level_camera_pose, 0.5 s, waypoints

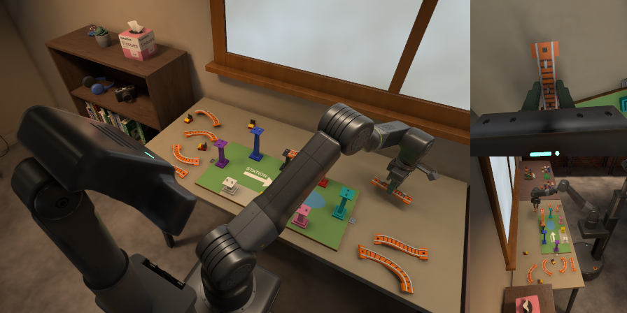R 560 842 687, 0 100 1, -74 1 -67, 28. Base. Camera 1706, -2 70 72, 100 2 0
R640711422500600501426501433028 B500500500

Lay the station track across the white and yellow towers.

R600684415501600497432499426000
